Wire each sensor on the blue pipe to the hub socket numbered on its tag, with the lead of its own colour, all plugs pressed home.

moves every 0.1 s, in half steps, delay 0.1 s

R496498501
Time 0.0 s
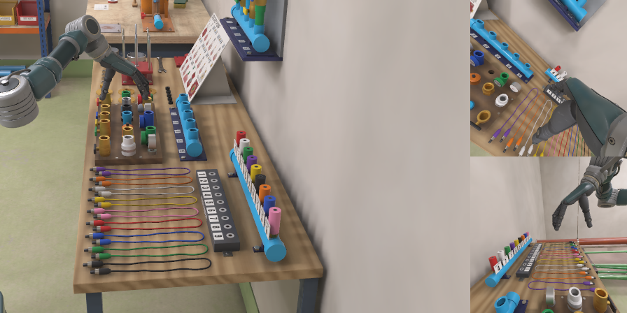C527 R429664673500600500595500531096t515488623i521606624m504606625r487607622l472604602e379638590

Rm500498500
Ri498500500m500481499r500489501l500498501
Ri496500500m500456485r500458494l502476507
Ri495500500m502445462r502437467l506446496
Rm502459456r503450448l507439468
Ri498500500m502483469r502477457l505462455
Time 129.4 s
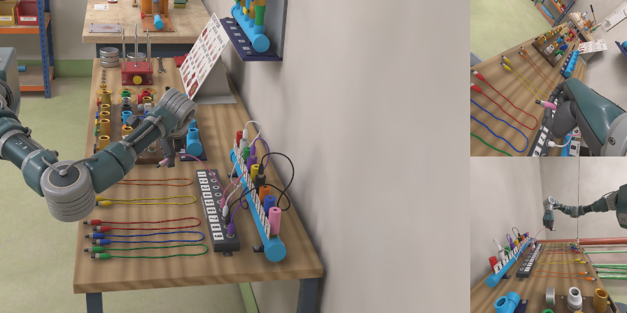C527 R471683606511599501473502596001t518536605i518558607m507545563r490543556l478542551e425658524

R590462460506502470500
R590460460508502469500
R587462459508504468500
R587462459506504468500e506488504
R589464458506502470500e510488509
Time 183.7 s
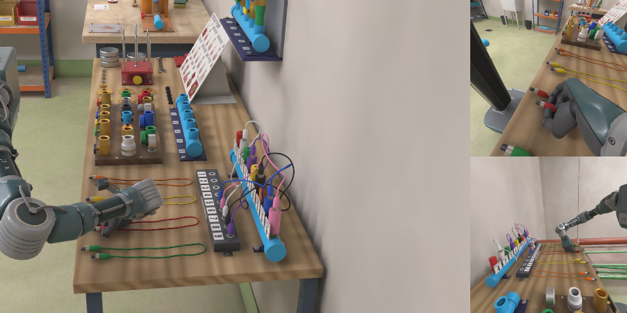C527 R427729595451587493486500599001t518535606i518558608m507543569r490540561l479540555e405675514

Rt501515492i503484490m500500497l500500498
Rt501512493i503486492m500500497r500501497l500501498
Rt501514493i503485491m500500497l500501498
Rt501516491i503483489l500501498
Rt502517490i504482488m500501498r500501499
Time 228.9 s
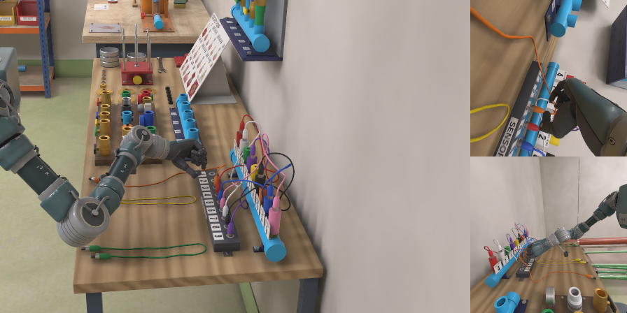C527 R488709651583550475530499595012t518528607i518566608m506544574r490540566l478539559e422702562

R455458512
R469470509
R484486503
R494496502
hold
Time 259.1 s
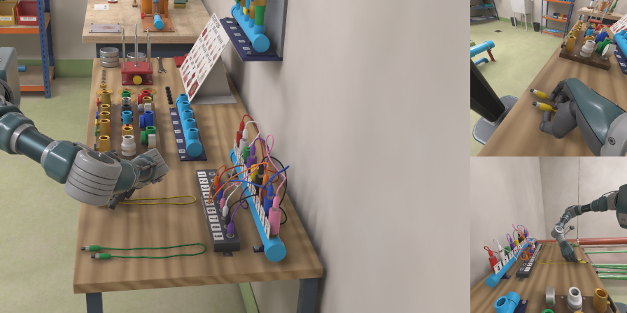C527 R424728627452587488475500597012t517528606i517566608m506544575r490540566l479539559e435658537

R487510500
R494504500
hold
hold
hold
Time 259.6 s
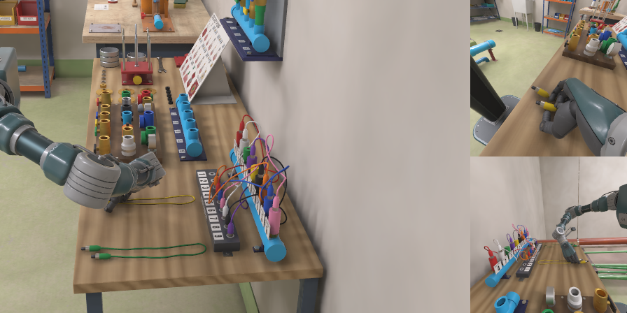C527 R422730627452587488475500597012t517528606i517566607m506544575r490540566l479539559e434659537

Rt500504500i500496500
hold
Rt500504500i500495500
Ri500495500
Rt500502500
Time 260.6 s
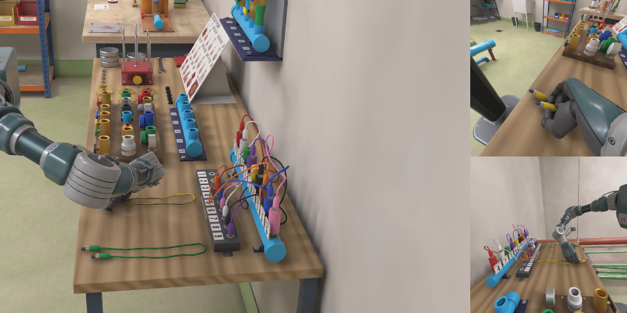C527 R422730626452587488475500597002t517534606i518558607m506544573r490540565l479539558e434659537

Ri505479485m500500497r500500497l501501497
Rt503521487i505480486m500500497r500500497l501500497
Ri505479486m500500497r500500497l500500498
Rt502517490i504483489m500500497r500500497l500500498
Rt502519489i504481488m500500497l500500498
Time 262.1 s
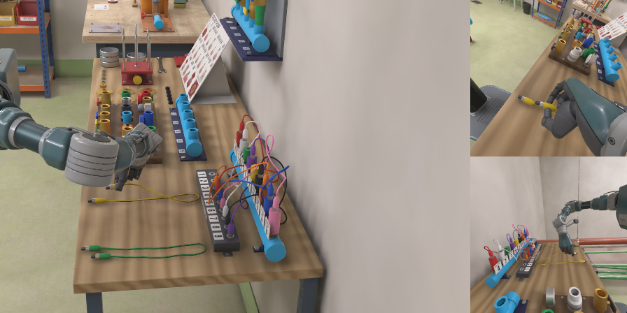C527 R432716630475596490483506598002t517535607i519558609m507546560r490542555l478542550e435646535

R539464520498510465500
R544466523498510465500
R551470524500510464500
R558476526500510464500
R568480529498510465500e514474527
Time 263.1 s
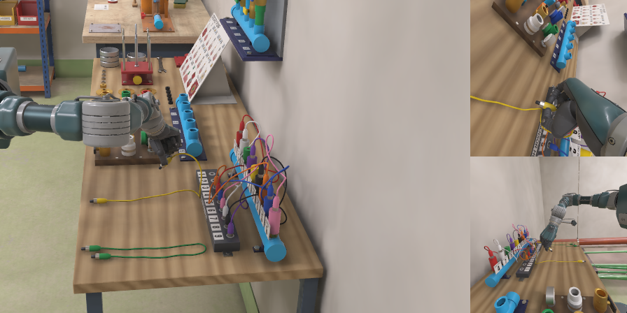C527 R467702644537592487508511599002t518535606i518558609m507545562r490544556l478542551e441631547

R578488534500510464500t503525483i506476481
R580488533499510462500t504527480i507474478
R578488534497510463500t504528479i507473477e515514543
R578488534498510465500e514514546
R568496531498510465500
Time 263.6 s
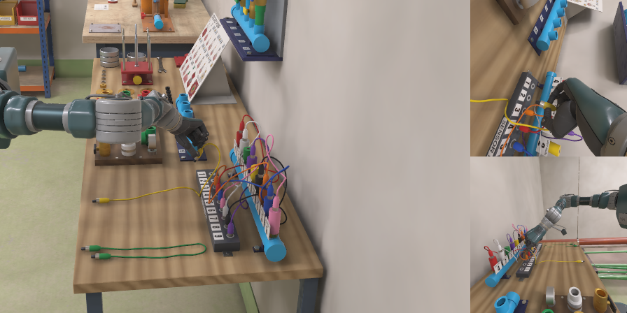C527 R489699653563575481521507598001t518535606i518558609m507545562r490544556l478542551e445634559

R555508525497510463500
R533530516497508463500
R509556507498508465500
R495566504500506475500
R492558503502502487500t503526482i506474480e498548513
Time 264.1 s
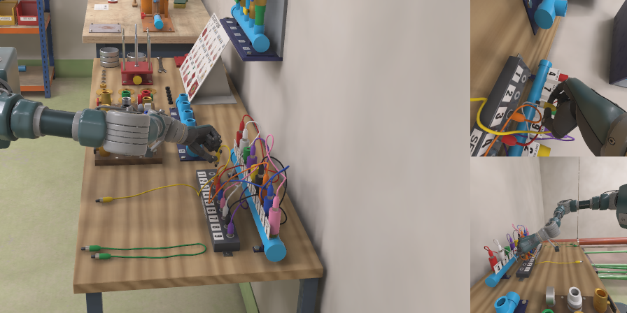C527 R500706658581553474530500595001t518535606i518558609m507545562r490544556l478542551e448646569

R496538501t503525482i506475480r500500499
Rt502521486i505478484m500501499r500500498l500501499
R496504501t502517489i504482487m500501498r500501498l500501498
Rt501514492i503485490m500501499
Rl500499500
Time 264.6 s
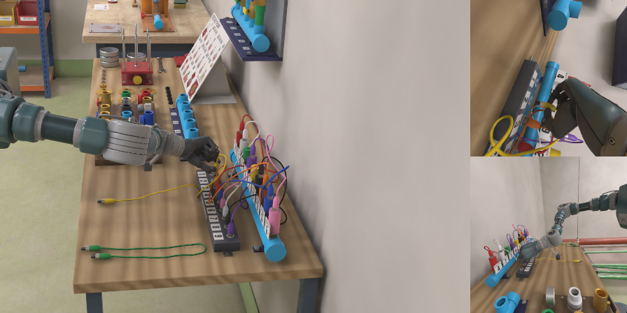C527 R500712658583550475530498595002t518535606i518558609m507546561r490544554l478543550e447653571

Rm500499501r500499501
hold
hold
R492506501
R486514503
R488516502
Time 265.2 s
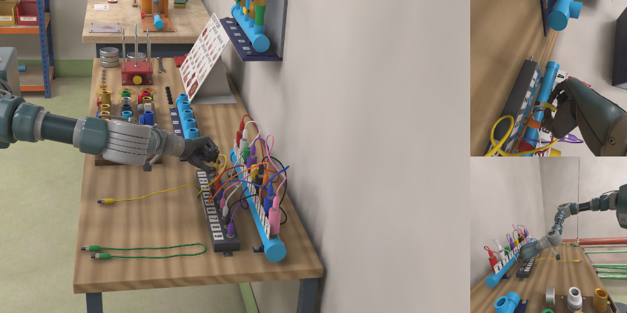C527 R500712658583550475530498595002t518535606i519558609m507545562r490543555l478542550e447653571

R494512502
R503506501
R505502502
R505502502t503517490i503483489m500500501l501500501
R504502501t502515492i502485491
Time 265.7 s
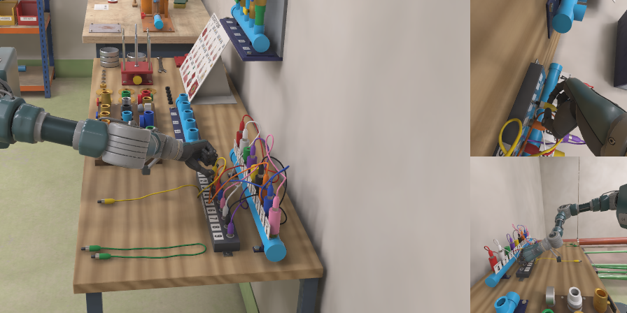C527 R499715658583550475530498595002t517535606i519558609m507545562r490543555l478542550e447655572

R500504500t503517490i503483489
R494504502t502516491i503484490
hold
Rt503519489i504482488
R496502501t504522486i505479485
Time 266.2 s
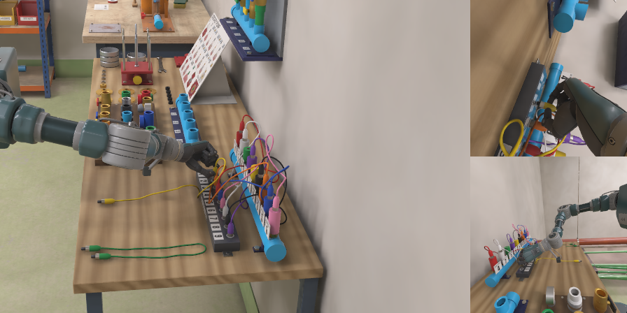C527 R499716658583550475530498595002t517535606i518558609m507545563r490543556l478542551e447656572

Rt504524484i505477483
Rt505528480i507474479
R494504500t505529479i507473478
R492508501i507473477
R492510501
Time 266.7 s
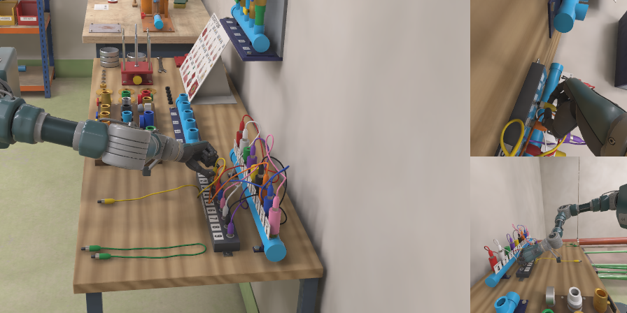C527 R499716658583550475530498595001t517535607i518558609m507545563r490543556l478542551e447656572

R494514500
R493520498
R492526496
R492532496
R490534495e498516505
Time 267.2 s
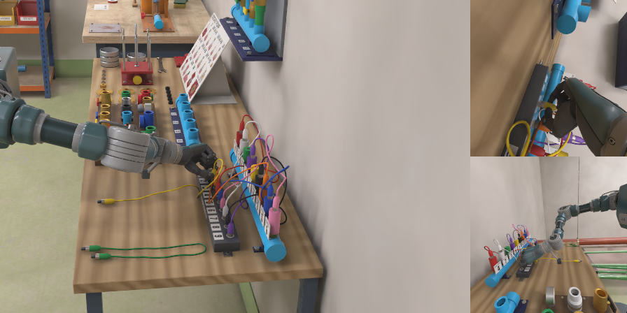C527 R499718658583550475530498595001t516536606i518559609m507545563r490543556l478542551e447658572

R490534495e498510501
R490530495
R492528494
R494526494
R497512499t509525481i508470476
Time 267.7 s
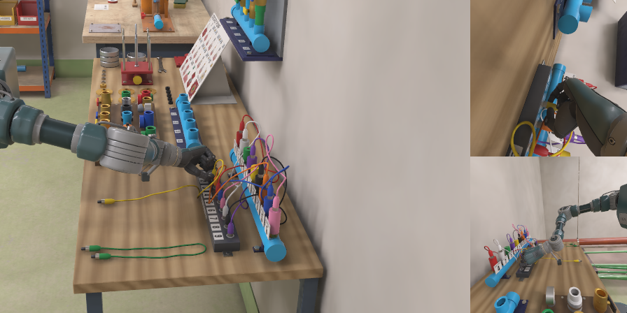C527 R498719657583549475530496595000t513538605i518561609m507545563r490543556l478542551e446659572

R499498503
R499494504
hold
hold
Rt505520486i505476483
R497496503t502507496i502491496
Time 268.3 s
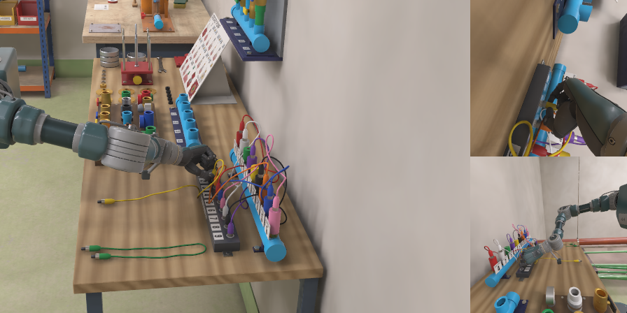C527 R499719657583550475530498595000t515538605i518560609m507545563r490543556l478542551e447658572

Rt500499500i500501500
hold
Rt500499500i499503500
Rt500498500
Rt500494500i499505499m500500502r500499501l500499501
Rt501492500m500499506r500499502
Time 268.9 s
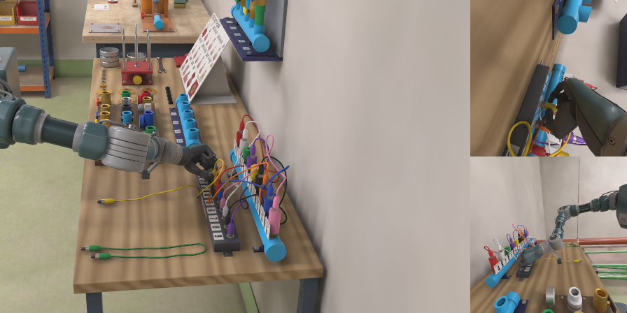C527 R498718658583550475530498595004t515535606i518563609m507545563r490543556l478542551e447657572

Rt502494500m500498507r500498506l500499504
R494496502i500500499m500499507r500499504
R474486509m500500505r500497504l501499506
R450474515499500504500t501500501m500500504r500498503e503482503
R430464523501496515500r500499503l501499504e505468502
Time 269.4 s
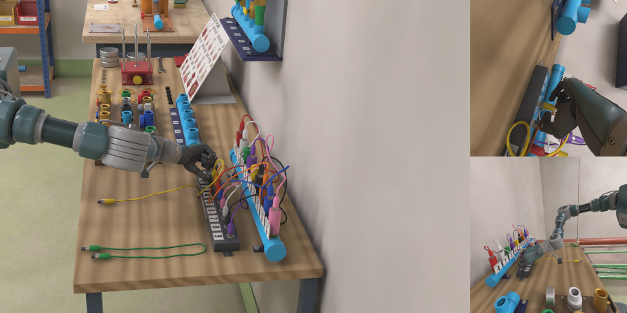C527 R497717658583550475530498595012t517527606i517566608m507543572r490540561l478540555e447657572

R423460521500494525500l500500502
R432466507501492534500r500500502
R446474491503490537500r500500502
R457480479503490539500r500501501
R461484473501490540500r500501501
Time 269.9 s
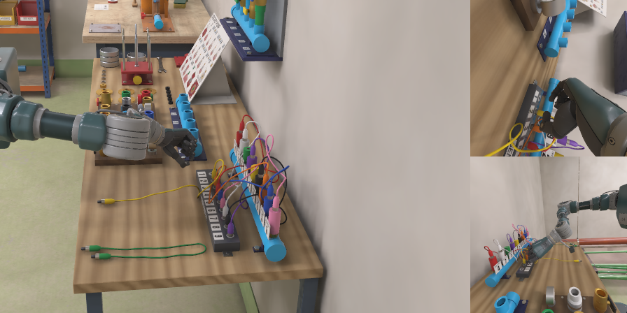C527 R479709660570568480524504597012t517527607i517566608m507543574r490539565l479539559e447648568

R464486470501490538500
R466488470503490537500
R468490469503490537500e487460456
R466490470501490538500e486462460
R467490471501492538500
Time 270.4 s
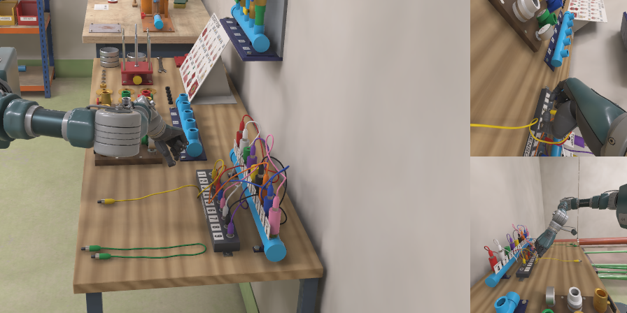C527 R469707652544589487512509599012t517527607i517566608m507543574r490540566l479539559e445639555

R466492470501492540500
R466492470503490539500
R462498471503490539500
R457506473501490538500
R453512474501490538500
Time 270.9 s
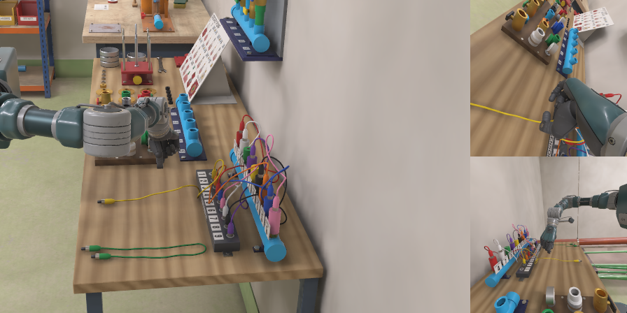C527 R460705645516598490501510600012t517527607i517566608m507543574r490540566l479539559e441636546

R446522474501490540500
R443532476501492540500
R439538477501492538500
R437542478503490537500e492542488
R437542478503490537500
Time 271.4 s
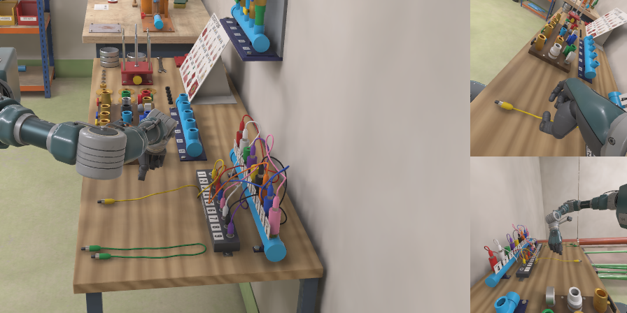C527 R446711637482598491490507599012t517527607i517566608m507543574r490540566l479539559e438646541

R440540479502492535500
R450534484500492530500
R464524487499494522500
R481512494
hold
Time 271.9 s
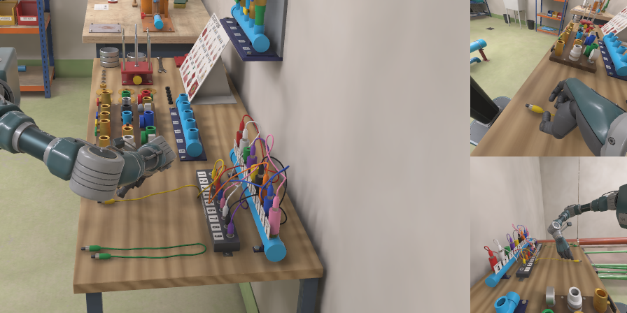C527 R430721631452587489480501598012t517527607i517566608m507543574r490540566l479539559e436656539

R497500503500500500500
hold
R496502501
R489510498500502500500
R480520497
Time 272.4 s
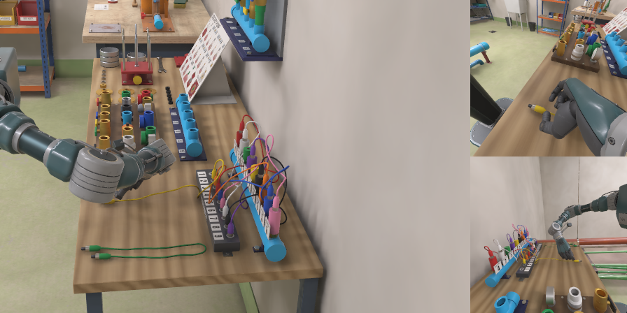C527 R429722631451587489480501598012t517527607i517566608m507543574r490540566l479539559e436657539

R476528498502502499500
R478530499502502499500
R482526498500502500500
R487520498e498506501
R492512501e501500502
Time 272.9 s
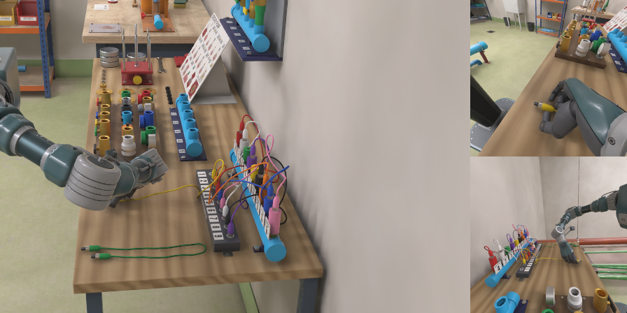C527 R424728630451587491482500598012t517527607i517566608m507543574r490540566l479539559e434661537

hold
hold
Rm499501501
Rt500502500i500498500
Rt500505500i500495500
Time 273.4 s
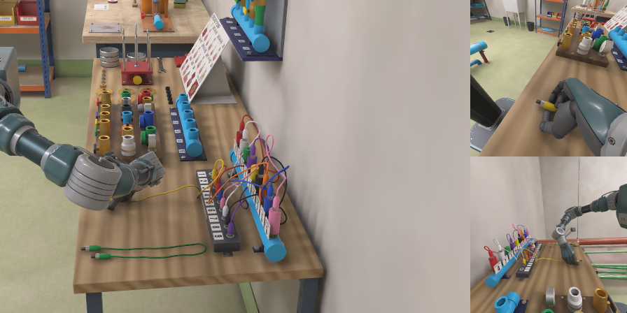C527 R423730630451587491482500598012t517527607i517566608m506543574r490540566l479539559e435661537

hold
Ri501495500
Rt500502500i501495500
Ri501495500
Ri500499500
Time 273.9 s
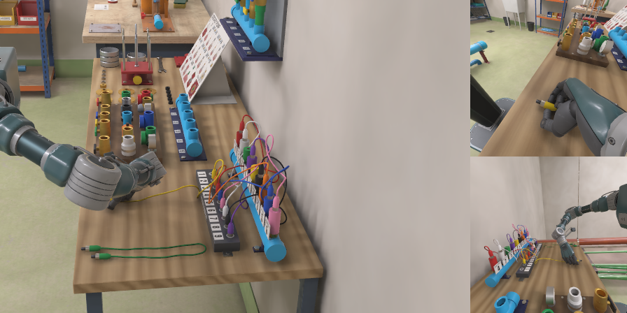C527 R423730630451587491482500598004t517532607i518561608m506544574r490540566l479539559e435661537

Rt501505496i501493496m500500499r500500499l500500499
Rt502515491i503486490m501500497r500500497l500500497
Rt503522486i505479485l501500497
Rm500500497r500500497
Rt503522488i505479487m500500497r500500497l501501498
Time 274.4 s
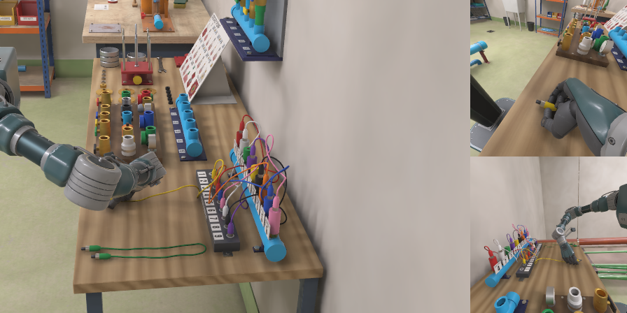C527 R423730630451587491482500598001t518534605i519557607m507544572r490540564l479539557e435661537

Rm500500497l500500498
Rt503521487m500500497r500500497l500500498
Rt503522486i505479485m500500497r500500497l500500498
R498498501t503523485i505478484m500500497l500501498
R501478502t504526482i506476481m500500497r499501498l500501498
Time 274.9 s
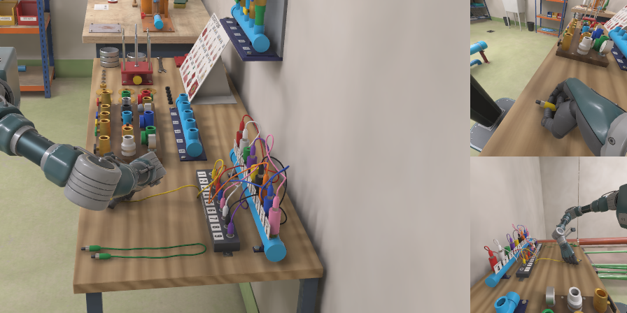C527 R423730630451587491482500598001t518535606i518557607m506544567r491540559l479540554e435661537

R505454502501500496500i506475480m500500497l500501498
R522430501504500486500m500501498r500501498
R539416501504500475500m500501498r500501499l500501499e497446480
R549410502505500466500e495440479
R554410502506500464500e494440483
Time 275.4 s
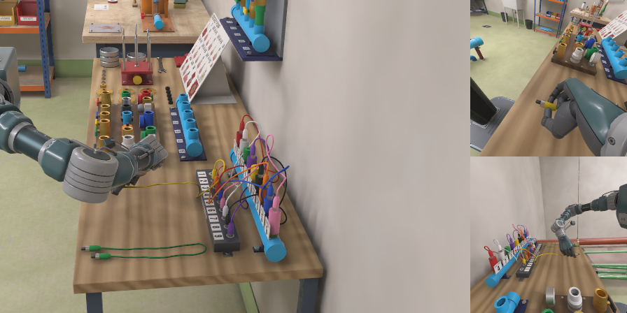C527 R428717630459591493482500598001t518535606i519557607m507545563r490541557l478541551e434653534

R556412502506500464500r500501499
R556412502506500464500
R559414500506500464500
R564420501504500465500
R575432501504502465500e498468501
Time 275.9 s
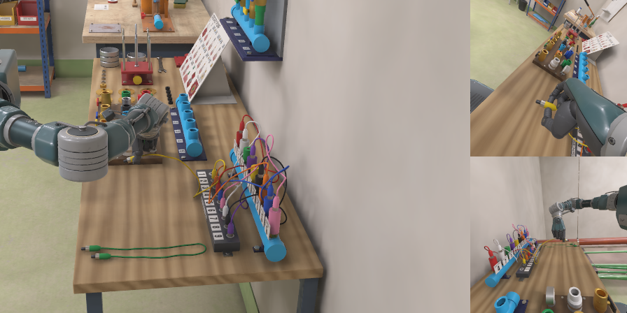C527 R445694630492600499482499598001t518535606i519558607m507545562r490542556l478542551e432639530

R584444502505500466500e501476504
R588456503506500468500e502482506
R590462502506500468500e506492511
R592460502506500468500e509496514
R592462503504500469500e509494514
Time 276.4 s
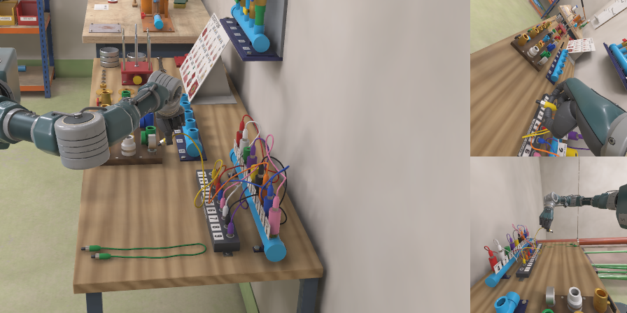C527 R469679631522597504482500598001t518535606i519558607m507545562r490542556l478542551e432633531

R592464502504500469500e510496516
R594462501506500468500e510496516
R594462501506502468500
R592462502506502468500
R592464503504500469500
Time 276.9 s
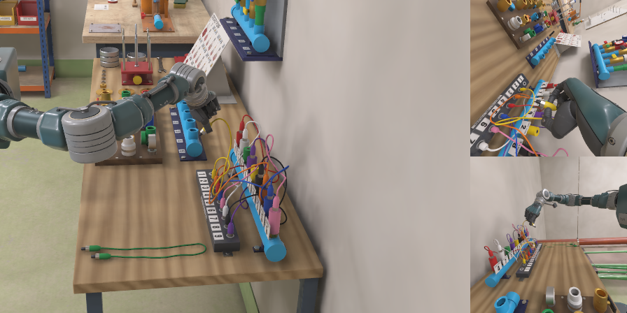C527 R496669632548587509482500598001t518535606i519558607m507545562r490542556l478542551e435632536

R594464503504500469500
R592466503506500468500e516510528
R590470502506500468500e518508532
R572502500505500466500
R549542502506500464500
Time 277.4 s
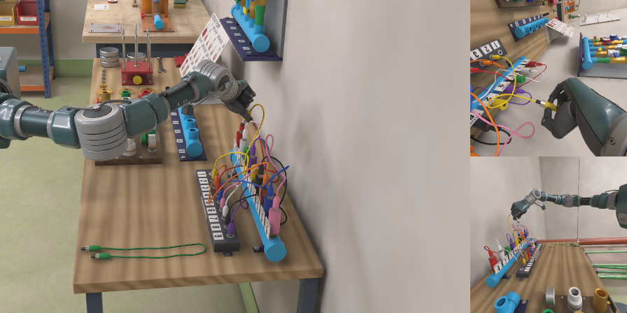C527 R522659632570570513482500598001t518535606i519557607m507545562r490542556l478542551e440634544

R523578498506502468500
R499594498504502475500
R490586501503500484500e493544487
R491564503e496528495
R495534504
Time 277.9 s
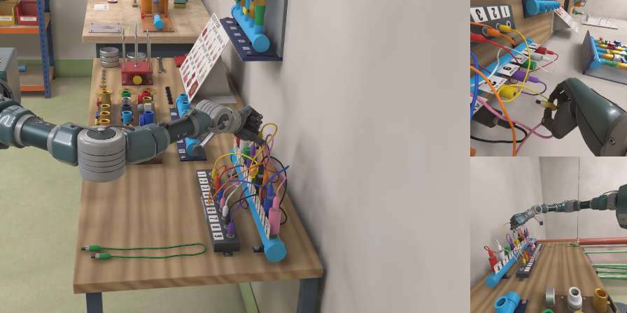C527 R529677632585551515482499598001t518535606i519557607m507545562r490542556l478542551e439646541

R495514504
R496500501
hold
hold
R485498499
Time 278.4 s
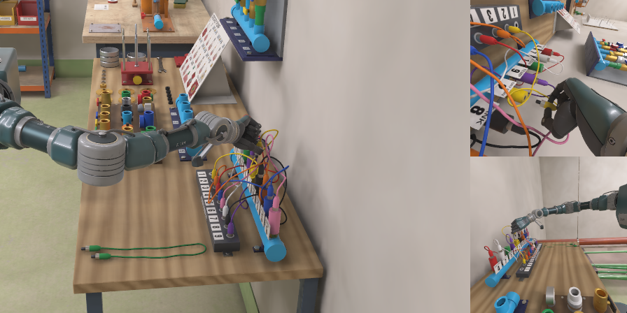C527 R529682632585550516482499598001t518535606i519557607m507545562r490542556l478542551e439648541

R469498496
R459498493
R457500492
R465512496
R476526498
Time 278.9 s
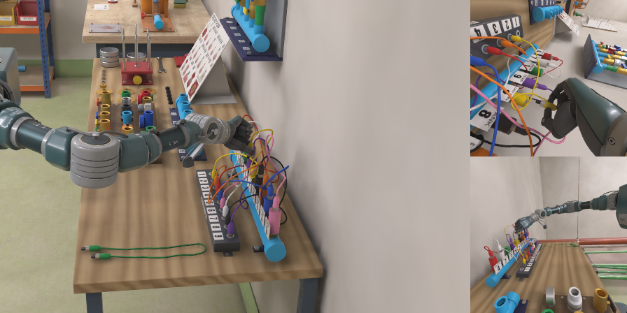C527 R522681630585550516482499598001t518535606i519557607m507545562r490542556l478542551e436647536

R491534503
R504530505
R515514507
R527496510
R531488510
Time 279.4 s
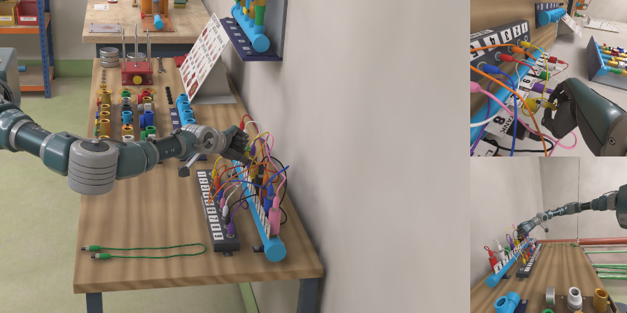C527 R522688630585551516482499598001t518535606i519557607m507545562r490542556l478542551e436650536

R531492508e512500523
R519496506t503525483i506475479r499501500e508502516
Re505498509
hold
R496498501
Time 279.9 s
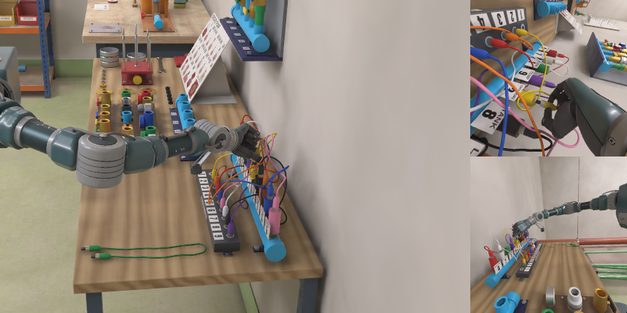C527 R529687632585551516482499598001t517535606i519557607m507545562r490543556l478542551e438649541

hold
hold
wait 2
R495498504
hold
hold
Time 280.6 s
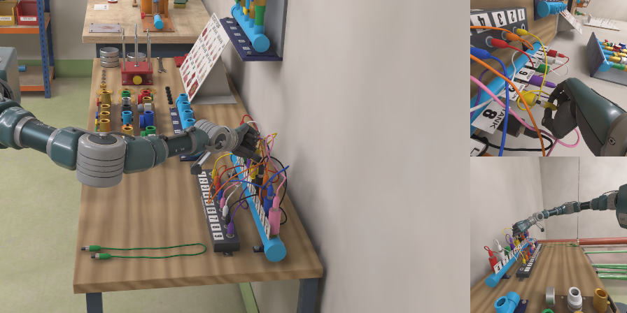C527 R529687632585550516482499598001t517535606i519557607m507545562r489543556l478542551e438649541

R494498502
hold
hold
R497490503
R498482505
R505484507
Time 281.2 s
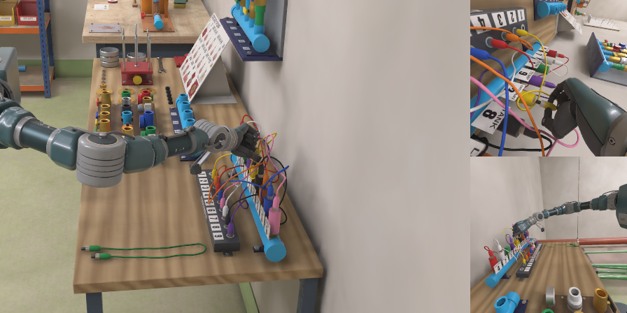C527 R528686632585550516482499598001t517535606i519557607m507545562r489543556l478542551e438648541

R513494508
R517504507
R517508505
R507514502
R498516501
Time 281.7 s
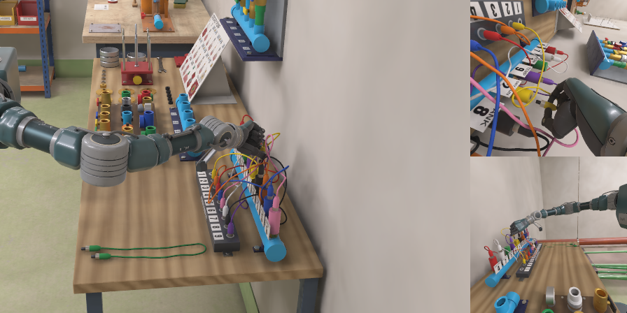C527 R532686633585551516482499598001t517535606i519557607m507545562r489543556l478542551e440650544

R487510498
R477504495
R470500494e491490480
R466498495e491486480
R465498497e491488482
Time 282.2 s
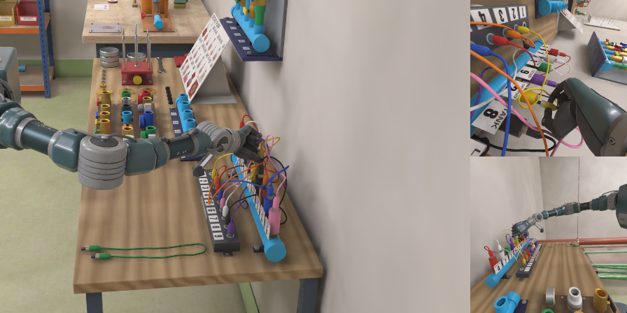C527 R529688632585550516482499598001t517535606i519557607m507545562r489543556l478542551e439650541

R468500499e489492481
R477506500e494500489
R485510501e495500493
R494504502e500500500
R499492503
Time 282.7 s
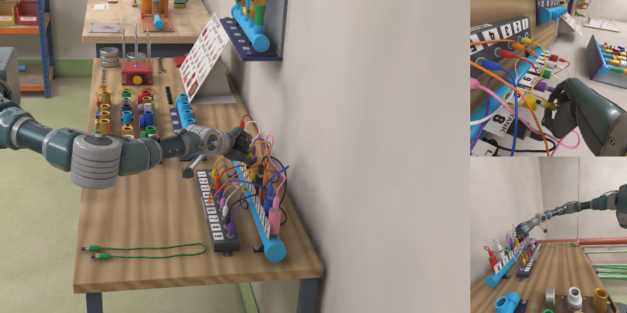C527 R523690630585550516482499598001t517535606i519557607m507545562r489543556l478542551e437648537

R502486506
R506484506
R516488509
R523494511
R516498509
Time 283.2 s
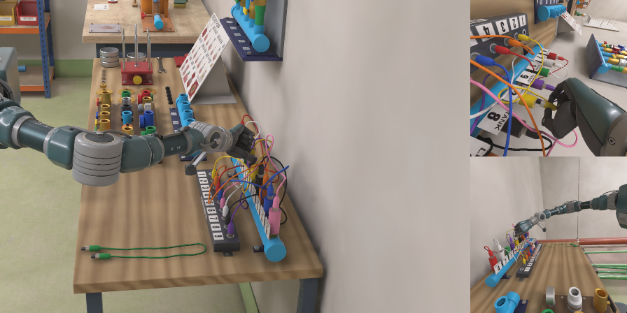C527 R525687631585550516482499598001t517535606i519557607m507545562r489543556l478542551e438647539

hold
hold
hold
R496502501
R498506501
